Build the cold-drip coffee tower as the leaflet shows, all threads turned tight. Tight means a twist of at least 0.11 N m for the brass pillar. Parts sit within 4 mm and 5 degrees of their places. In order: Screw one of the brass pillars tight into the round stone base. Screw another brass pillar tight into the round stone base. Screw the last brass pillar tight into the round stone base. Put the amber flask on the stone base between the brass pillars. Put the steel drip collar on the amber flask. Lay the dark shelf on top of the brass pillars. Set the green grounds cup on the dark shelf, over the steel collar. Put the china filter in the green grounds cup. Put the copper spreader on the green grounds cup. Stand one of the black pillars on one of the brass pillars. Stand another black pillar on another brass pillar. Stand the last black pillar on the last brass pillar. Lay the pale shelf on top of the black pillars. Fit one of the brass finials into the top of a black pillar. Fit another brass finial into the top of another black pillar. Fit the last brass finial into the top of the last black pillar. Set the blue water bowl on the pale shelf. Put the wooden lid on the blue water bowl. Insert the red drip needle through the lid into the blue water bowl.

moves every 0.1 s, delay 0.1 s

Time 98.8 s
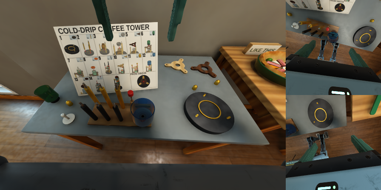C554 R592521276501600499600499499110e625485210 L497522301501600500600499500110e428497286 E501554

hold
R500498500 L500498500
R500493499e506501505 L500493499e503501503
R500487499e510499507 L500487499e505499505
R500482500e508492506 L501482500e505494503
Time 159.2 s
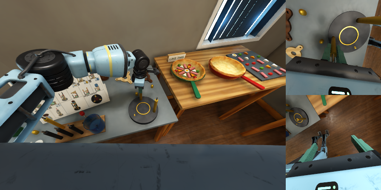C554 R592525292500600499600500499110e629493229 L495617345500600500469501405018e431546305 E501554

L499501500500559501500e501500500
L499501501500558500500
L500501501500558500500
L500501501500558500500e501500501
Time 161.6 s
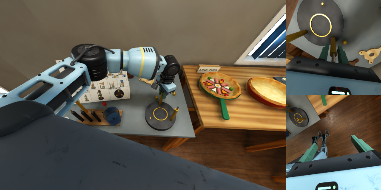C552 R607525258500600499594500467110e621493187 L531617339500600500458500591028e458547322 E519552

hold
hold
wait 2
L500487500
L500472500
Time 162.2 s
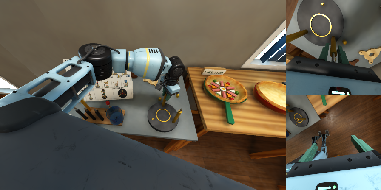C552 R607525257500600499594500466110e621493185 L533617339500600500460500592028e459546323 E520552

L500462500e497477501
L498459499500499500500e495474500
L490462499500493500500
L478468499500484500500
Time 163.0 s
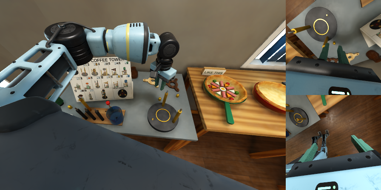C552 R607525257500600499594500466110e621494185 L514594338501600501420500560028e434532325 E520552

L437500496500453501500
L437501497500452501500
L438500497499452500500e441497483
L437500496499452500500
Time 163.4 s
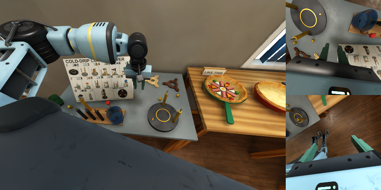C552 R607525257500600499594500466110e621494185 L486594336500600501400500492028e408531320 E520552

L438500496499452501500
L439500497500452501500
L439500497500452500500
L438500497500452500500e450507460
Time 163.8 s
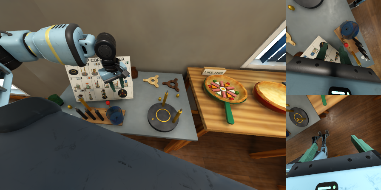C552 R607525257500600499594500466110e621494185 L456594334501600501438501421038e383534307 E520552

L438499497499453501500
L439499496499453501500
L439500497500453500500
L439500497500453500500
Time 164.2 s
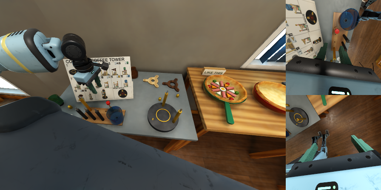C552 R607525257500600499594500466110e621494185 L429594332501600500505500400038e366539287 E520552

L443504497500456501500
L450508497500461501500
L470516499500476500500
L488522500500491500500
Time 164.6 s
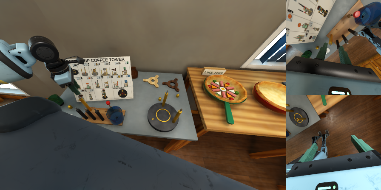C552 R607525257500600499594500466110e621494185 L408598331501600501557500418038e358544272 E520552

L498516500
L500506500500500501500
hold
L500500500500500500500
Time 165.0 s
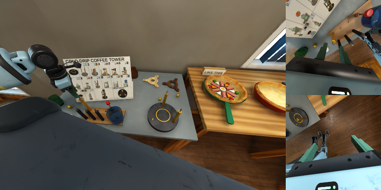C552 R607525257500600499594500466110e621494185 L407602331500600500558500419038e358544272 E520552

L500501500
L500512500
L500524500
L500532500
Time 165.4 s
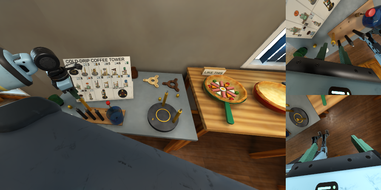C552 R607525257500600499594500466110e621494185 L407609331500600500558500419038e358544272 E520552

L500534501
L500532500
L500526500
L500514500
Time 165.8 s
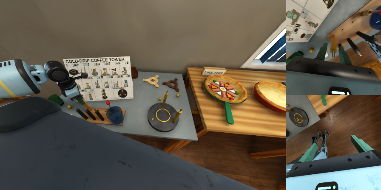C552 R607525257500600499594500466110e621494185 L407622331500600500558500419038e359545274 E520552

L500504500
hold
L500500499500500500477
L500500500
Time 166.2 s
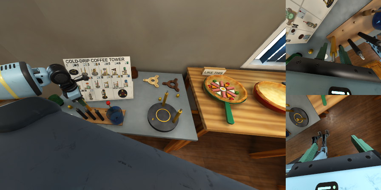C552 R607525257500600499594500466110e621494185 L407622331500600501558500419024e359545275 E520552

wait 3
L500500500500500500496
hold
hold
L501489500500500500505
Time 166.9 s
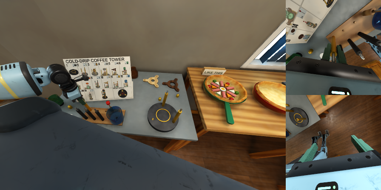C552 R607525257500600499594500466110e621494185 L407622331500600500558500419018e359545275 E520552

L501477500
L505471499500497500500
L511470498500494500500
L522470497500488500500
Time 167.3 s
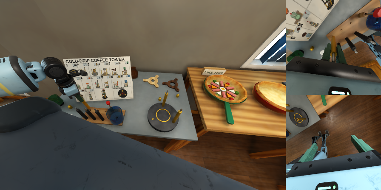C552 R607525257500600499594500466110e621494185 L410611331500600501562500421018e359544274 E520552

L533470495499482500500
L541468493500478500500
L545466492500475500500
L547465491500474499500
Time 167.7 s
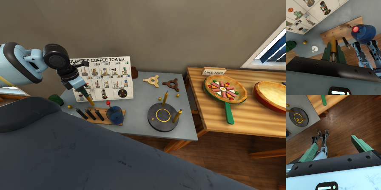C552 R607525257500600499594499466110e621494185 L427597328500600501583500445018e364542283 E520552

L548466491500474499500e524484535
L550476492500472500500
L553487491500470500500
L555502490499469499500
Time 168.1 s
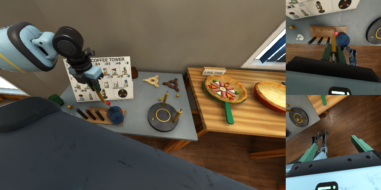C552 R607525257500600499594499466110e621494185 L449586324500600501599500483018e376535300 E520552

L556512491500468499500e543492537
L555517491500468499500e546494534
L556517490500469499500e552498532
L557517490500468499500e556501529
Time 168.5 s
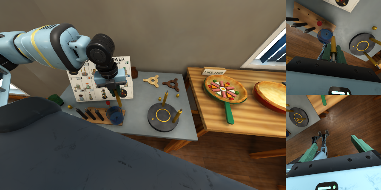C552 R607525257500600499594499466110e621493185 L473592320500600500595499530018e397533315 E520552

L557518490500468500500e558502525
L556517491500468500500e559503519
L556517491501468499500e558506514
L556517491501469499500e557509510
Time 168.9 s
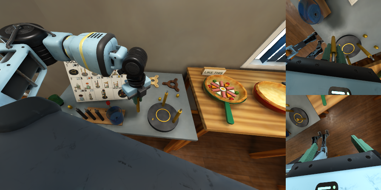C552 R607525257500600499594499466110e621493185 L502601315500600501567499575018e423534325 E520552

L551517492500472499500e553510505
L534520495500481499500e535511502
L516522498500490499500e517512500
L504519500
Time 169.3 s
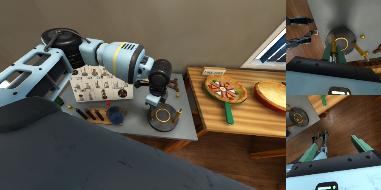C552 R607525257500600499594500466110e621494185 L514608313500600500547500588018e439539326 E520552

L501509501
L500507500
L500505500
hold
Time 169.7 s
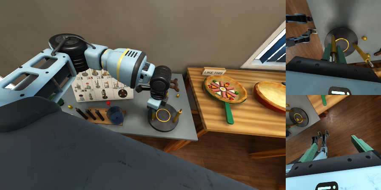C552 R607526257500600499594500466110e621494185 L514612313501600500546499589018e440542326 E520552

L499501500
hold
L500500500
hold
L500501500
L500502500
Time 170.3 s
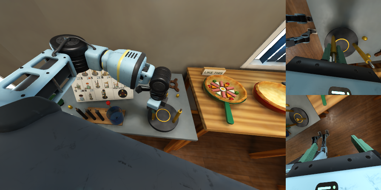C552 R607526257500600499594500466110e621494185 L514613313501600500546499589018e440542326 E520552

L500503500
L500503500
L500504500
L500505500
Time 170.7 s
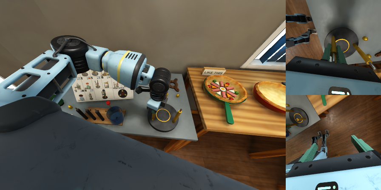C552 R607526257500600499594500466110e621494185 L514614313501600501547499589018e440543326 E520552

L500508500
L500509500501504500500
L500505500501524500500
L500501500500546500500e502496500
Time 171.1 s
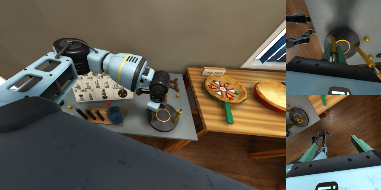C552 R607526257500600499594500466110e621494185 L514617313500600501553499585018e440545326 E520552

L500501500500557500500
L500501500500559500500
L500502500500557500500e501497500
L500502500500557500500
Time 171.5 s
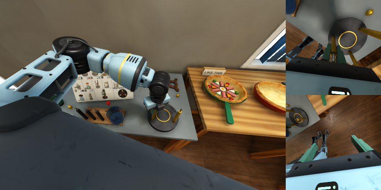C552 R607525257500600499594500466110e621494185 L514617313501600500598499518018e441543326 E520552

L500502501500556500500
L500502501500556500500e501498500
L500502501500556500500
L501502501500556500500
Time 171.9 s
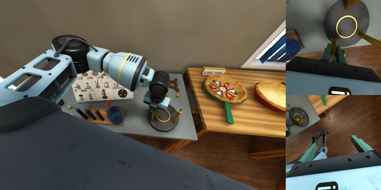C552 R607525257500600499594500466110e621494185 L514617313501600500572500430018e441542326 E520552

L501502501500557500500e501498500
L501502501500556500500
L501502500500556500500
L501502500500556500500e501498500
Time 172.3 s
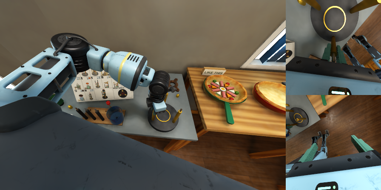C552 R607525257500600499594500466110e621494185 L514617313500600500505500400018e441541326 E520552

L501502500500556500500
L501502500500556500500
L501502500500557500500e501499500
L501502500500558500500
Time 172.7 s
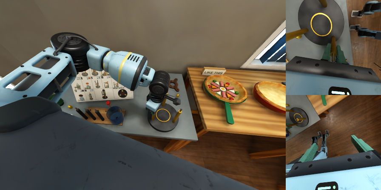C552 R607525257500600499594499466110e621494185 L514617313500600500421500438018e441540326 E520552

L501502500500559500500e502498500
L501502500500558500500
L501502500500559500500
L501502500500559500500e501499500
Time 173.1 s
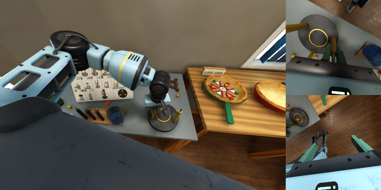C552 R607525257500600499594500466110e621494185 L514617313500600500401500511018e442540326 E520552

L501502500500559500500
L501502500500559500500e501498500
L500502500500559500500
L500502500500559500500
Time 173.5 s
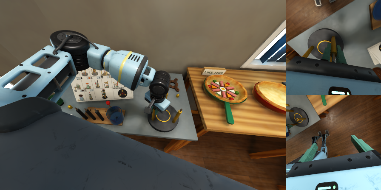C552 R607525257500600499594500466110e621494185 L514617313500600500456500590018e442539326 E520552

L500502500500547500500e500499500
L500502500500524500500
hold
hold
